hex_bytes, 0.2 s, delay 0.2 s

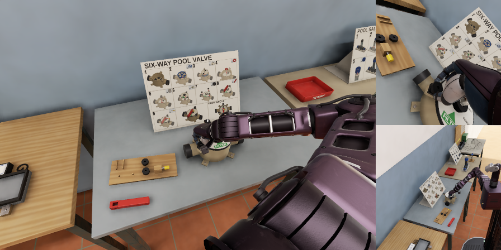R 45 540 385, -1 100 0, -56 0 83, 8, tips 3 26 103, 15 54 104, 5 38 52, -8 36 47, -18 35 43. Base. Camera 1462, 0 75 67, 100 0 0

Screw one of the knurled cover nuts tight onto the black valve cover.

8137F4806802815747FFF80C7FF7FA800800800800800800800800800800800800800800800
